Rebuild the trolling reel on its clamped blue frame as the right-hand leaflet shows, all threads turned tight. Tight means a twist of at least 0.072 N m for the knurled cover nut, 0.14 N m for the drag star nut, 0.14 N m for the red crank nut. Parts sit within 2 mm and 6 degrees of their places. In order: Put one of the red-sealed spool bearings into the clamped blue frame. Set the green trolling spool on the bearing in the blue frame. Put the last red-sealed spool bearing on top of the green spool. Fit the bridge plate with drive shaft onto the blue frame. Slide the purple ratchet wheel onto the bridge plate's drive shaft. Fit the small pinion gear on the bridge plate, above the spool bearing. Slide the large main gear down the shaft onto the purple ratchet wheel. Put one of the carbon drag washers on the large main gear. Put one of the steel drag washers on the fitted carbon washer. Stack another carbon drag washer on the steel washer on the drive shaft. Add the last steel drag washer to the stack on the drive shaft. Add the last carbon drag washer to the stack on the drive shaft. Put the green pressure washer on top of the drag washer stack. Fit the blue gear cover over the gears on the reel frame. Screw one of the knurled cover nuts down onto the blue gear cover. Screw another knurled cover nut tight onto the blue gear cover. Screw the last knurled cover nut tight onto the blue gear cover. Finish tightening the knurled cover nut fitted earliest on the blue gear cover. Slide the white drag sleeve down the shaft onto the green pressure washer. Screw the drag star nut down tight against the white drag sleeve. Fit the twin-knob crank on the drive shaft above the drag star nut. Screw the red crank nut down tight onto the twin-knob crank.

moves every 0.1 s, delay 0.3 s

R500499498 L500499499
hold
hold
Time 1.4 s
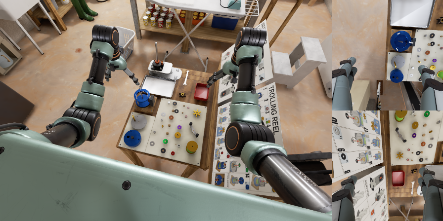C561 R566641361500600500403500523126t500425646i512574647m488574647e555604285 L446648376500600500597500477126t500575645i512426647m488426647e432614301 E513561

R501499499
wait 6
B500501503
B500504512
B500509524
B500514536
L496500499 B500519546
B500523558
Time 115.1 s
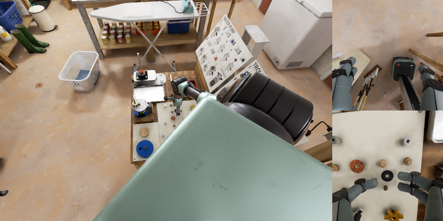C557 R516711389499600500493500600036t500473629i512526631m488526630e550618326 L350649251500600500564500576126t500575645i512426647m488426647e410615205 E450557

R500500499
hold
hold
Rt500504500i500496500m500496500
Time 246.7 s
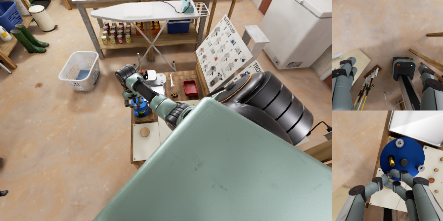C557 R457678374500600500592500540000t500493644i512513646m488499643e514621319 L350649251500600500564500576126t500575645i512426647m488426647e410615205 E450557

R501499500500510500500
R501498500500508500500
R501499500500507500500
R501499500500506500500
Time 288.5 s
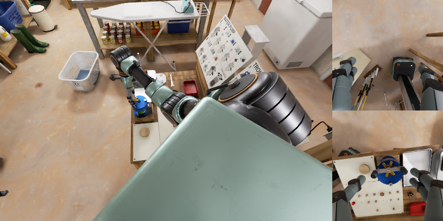C557 R456660381500600500498500600094t500444645i512555647m488555646e512615326 L350649250500600500564500576126t500575645i512426647m488426647e410615205 E450557

R546521465500518501500
R548523463500520500500
R546523464499521500500
R546525463499522500500
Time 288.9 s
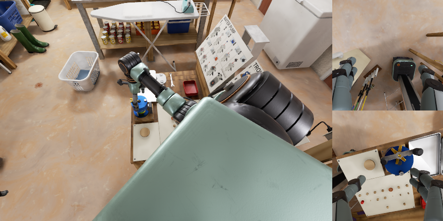C557 R472667369500600501519499598094t500444645i512555647m488555646e531624317 L350649250500600500564500576126t500575645i512426647m488426647e410615205 E450557

R546525464500523500500
R546526463500523500500
R547526463499523500500
R546525464499522500500
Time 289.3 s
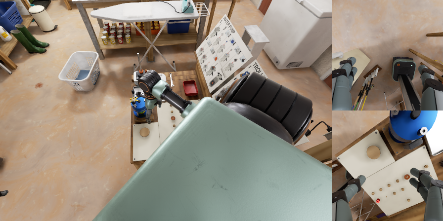C557 R490677355500600501548499588094t500444645i512555647m488555646e555625308 L350649251500600500564500576126t500575645i512426647m488426647e410615205 E450557

R546526464500521500500
R545527464500520500500
R544527465500518500500
R543526466500515500500
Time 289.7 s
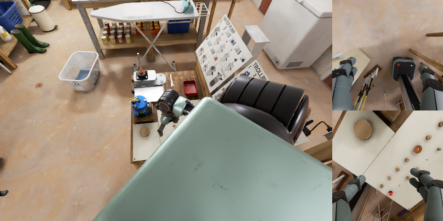C557 R507687341501600500571500571094t500444645i512555647m488555646e576618298 L350649251500600500564500576126t500575645i512426647m488426647e410615205 E450557

R536523471500511500500
R527519478500508500500
R516513487
R507506495500502500500
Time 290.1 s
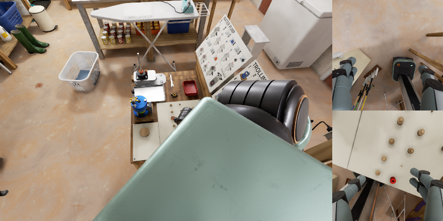C557 R525698327501600500586499552094t500444645i512555647m488555646e589610289 L349649251500600500564500576126t500575645i512426647m488426647e410615205 E450557

hold
R500499500
hold
R500502499t500509500i500492500m500491500
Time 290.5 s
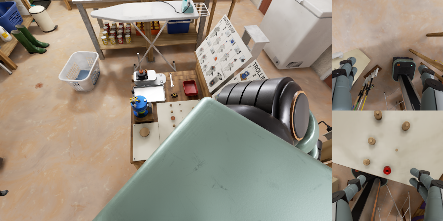C557 R530703323501600500589499546094t500444645i512555647m488555646e591608286 L349649251500600500564500576126t500575645i512426647m488426647e410615205 E450557

R500507499500499501500t500512500i500488500m500488500
R500511499i500488500m500488500
R500512499t500506500i500488500m500488500
R500509500t500504500i500488500m500488500
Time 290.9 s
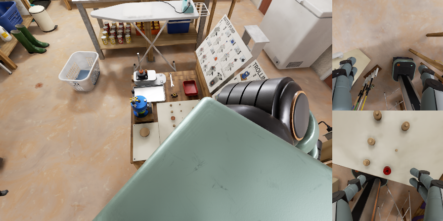C557 R530704323501600500588500547085t500448645i512551647m488551646e590609285 L349649251500600500564500576126t500575645i512426647m488426647e410615205 E450557

R501505500t500504500i500488500m500488500
Rt500506500i500488500m500488500
R501500499t500511500i500489500m500490500
Rt500512500i500495500m500495500
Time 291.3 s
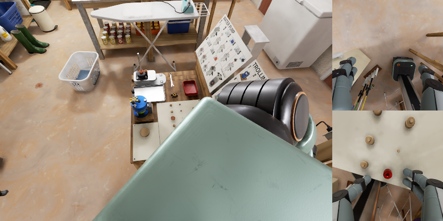C557 R530708323500600500588500547062t500457645i512537647m488536647e588611284 L349649251500600500564500576126t500575645i512426647m488426647e410615205 E450557

Rt500512500i500496500m500496500
Rt500502500i500497500m500497500
Rt500504499i500494499m500494499
Rt500505500i500495500m500495500
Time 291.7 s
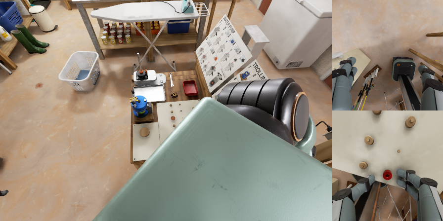C557 R530709323500600500588500547038t500470645i512526647m488526647e588611284 L349649251500600500564500576126t500575645i512426647m488426647e410615205 E450557

Rt500505500i500495500m500496500
Rt500504500i500496500m500496500
Rt500504500i500495500m500496500
Rt500504500i500495500m500496500
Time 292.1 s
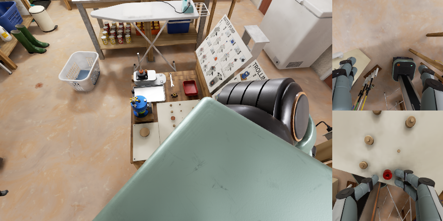C557 R530709323500600500588500547027t500475645i512520647m488520646e588611284 L349649251500600500564500576126t500575645i512426647m488426647e410615205 E450557

Rt500504500i500495500m500496500
Rt500504500i500495500m500496500
Rt500504500i500495500m500496500
Rt500504500i500495500m500496500
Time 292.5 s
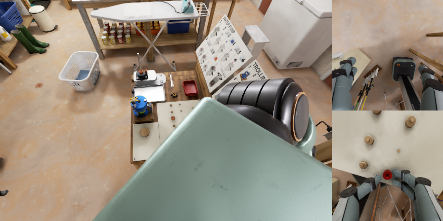C557 R530709323500600500588500547018t500480645i512515647m488516646e588611284 L349649251500600500564500576126t500575645i512426647m488426647e410615205 E450557

Rt500499500i500500499m500496500
Ri500500499m500496500
Rm500496501
Rm500495500
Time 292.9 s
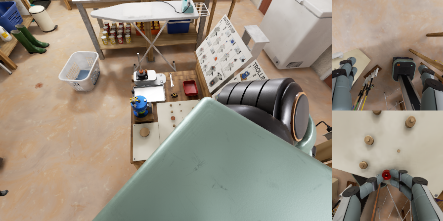C557 R530709323500600500588500547012t500482646i512512647m488512646e588611284 L349649251500600500564500576126t500575645i512426647m488426647e410615205 E450557

Rm500498500
Rt500504499i500497500m500498499
Rt500508498i500495499m500497498
Ri500495498
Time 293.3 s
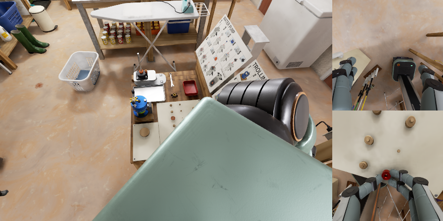C557 R530709323500600500588500547012t500481645i512512646m488507647e588611284 L349649251500600500564500576126t500575645i512426647m488426647e410615205 E450557

Ri500494497m500497498
R500496499i500493497m500498499
R500489500
R497479503
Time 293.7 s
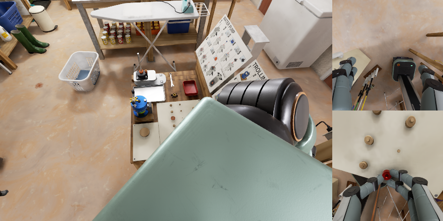C557 R530709323500600500588500547007t500484645i512513647m488504645e588611284 L349649251500600500564500576126t500575645i512426647m488426647e410615205 E450557

R491469507
R482461514
R473458521500501500500
R466460527500502500500
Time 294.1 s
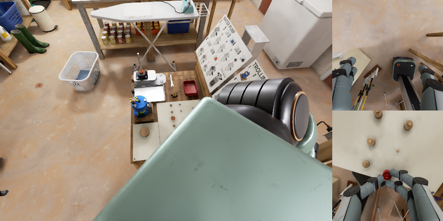C557 R529703324500600500588500547006t500484645i512512647m488503644e591608288 L349649251500600500564500576126t500575645i512426647m488426647e410615205 E450557

R462462530500502500500
R460466531500502500500
R459469532500502500500
R458471532500503500500
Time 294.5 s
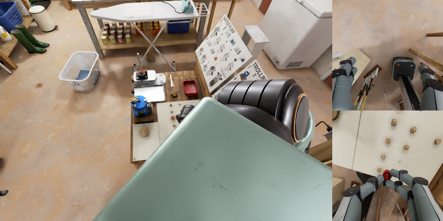C557 R515684335500600500589500545006t500484645i512512647m488503644e585611301 L349649251500600500564500576126t500575645i512426647m488426647e410615205 E450557

R458472533500503500500
R457475534500503500500
R457477534500502500500
R455478535500503500500
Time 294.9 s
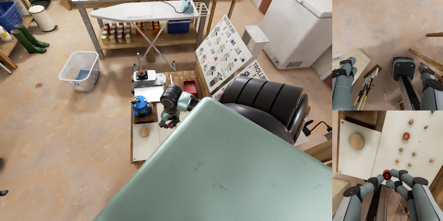C557 R500673347500600500591500542006t500484645i512512647m488503644e566620309 L349649251500600500564500576126t500575645i512426647m488426647e410615205 E450557

R455480535
R455483535501502500500
R454486536501502500500
R456493534
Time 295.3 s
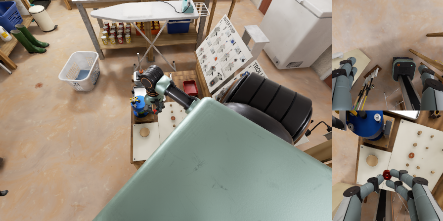C557 R481664362500600499592501539006t500484645i512512647m488503644e540624317 L350649251500600500564500576126t500575645i512426647m488426647e410615205 E450557

R460500531501501500500
R471508523
R484514514
R494514506
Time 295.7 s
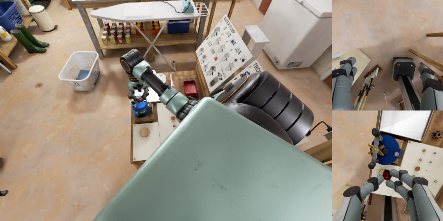C557 R462660377500600499593500537006t500484645i512512647m488503644e516618325 L350649251500600500564500576126t500575645i512426647m488426647e410615205 E450557

hold
R501501500
hold
hold
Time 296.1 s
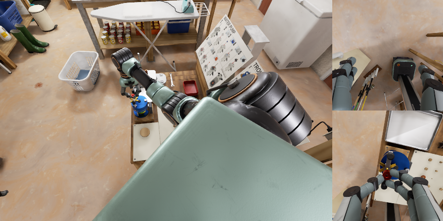C557 R455665382500600499593500536006t500484645i512512647m488503644e511615326 L350649250500600500564500576126t500575645i512426647m488426647e411615204 E450557

R500500499501500499500
R501501499502500498500
R501502499503500497500
R501504500
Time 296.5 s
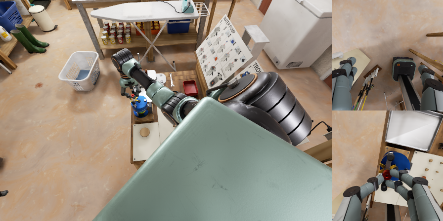C557 R455665382500600500593500536006t500484645i512512647m488503644e511615326 L350649250500600500564500576126t500575645i512426647m488426647e410615205 E450557

R501504499t500504499i500492497
R501504500
R501504499
R501504499
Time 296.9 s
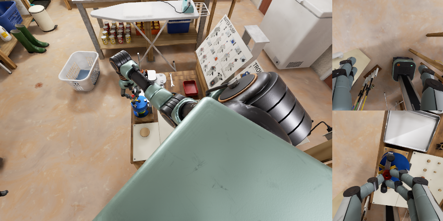C557 R455667383503600503593496536006t500484645i512512646m488503644e510615325 L350649251500600500564500576126t500575645i512426647m488426647e410615205 E450557

R501503499
hold
R501498499
hold
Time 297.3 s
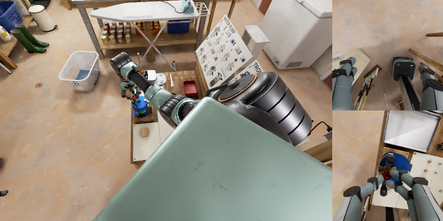C557 R455669383503600503593496536006t500484645i512512646m488503644e509616324 L350649250500600500564500576126t500575645i512426647m488426647e410615205 E450557

hold
R501499499
hold
hold
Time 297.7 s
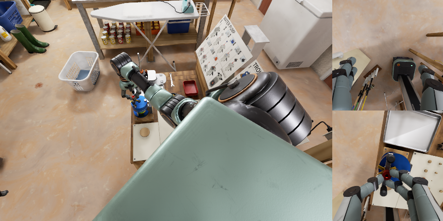C557 R455669383503600503593496536006t500484645i512512646m488503644e510616324 L350649250500600500564500576126t500575645i512426647m488426647e410615205 E450557

R507499499498500502500t500502499i500496498
R512499500497499504500t500501500i500499500
R509499508t500499500i500502500m500502500
R502500515t500500499i500504501m500503500
R494499512
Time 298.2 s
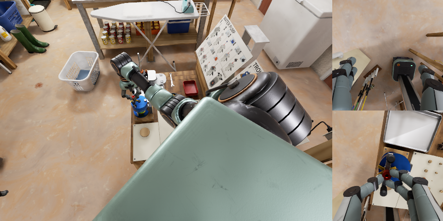C557 R457669383501600501593498536008t500482646i512511646m488503644e513616325 L350649250500600500564500576126t500575645i512426647m488426647e411615205 E450557

R489499502
R488499488t500505499
R492499478t500503499i500501500
R500500477t500503500m500492497
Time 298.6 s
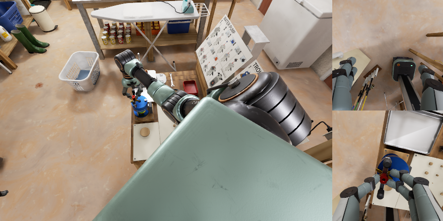C557 R455669386500600500593500537016t500477646i512514646m488508645e509613328 L350649251500600500564500577126t500575645i512426647m488426647e410615205 E450557

R508499484t500503500m500492497
R513499498i500492497m500498499
R514499512i500492497
R507499521i500497499m500504501
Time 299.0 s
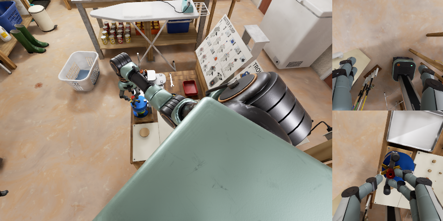C557 R454669379500600500593500537014t500482645i512522648m488506644e511617322 L350649250500600500564500576126t500575645i512426647m488426647e410615204 E450557

R499499521i500500501m500509502
R491499515i500501501
R488500503t500508498
R490499487t500508497i500501500
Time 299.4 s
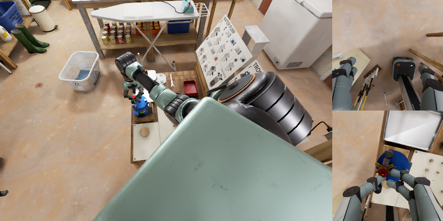C557 R457669384500600499593501538015t500478647i512514646m488506644e512615328 L350649251500600500564500576126t500575645i512426647m488426647e410615205 E450557

R495498477t500503499
R503499476t500499500m500496499
R510499483i500497499
R513499497i500493498
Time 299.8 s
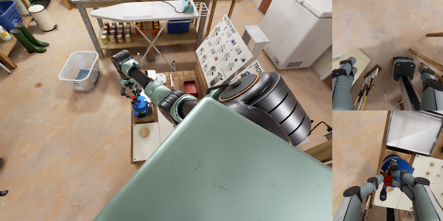C557 R453669383500600500593500537014t500485645i512515647m488517647e509615324 L350649250500600500564500576126t500575645i512426647m488426647e410615204 E450557

R513499513i500493499
R507500522i500498499m500501500
R499500522i500501500
R491498515i500501500
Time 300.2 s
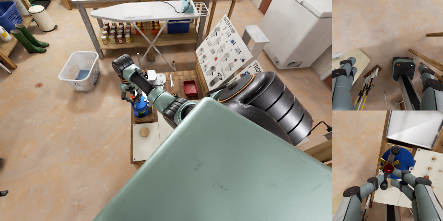C557 R457669380500600501593500537014t500484645i512516646m488513646e513617325 L350649251500600500564500576126t500575645i512426647m488426647e410615205 E450557

R488499502t500508498
R490499486t500508498
R496499477t500503499m500501500
R503499476t500500501
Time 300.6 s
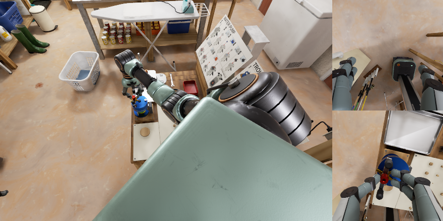C557 R455669386500600500593500537018t500480646i512515646m488514646e509613328 L350649251500600500564500576126t500575645i512426647m488426647e411615205 E450557

R510499483t500499501m500498500
R513499498i500493498m500499500
R513499513i500494499
R506500521i500498500
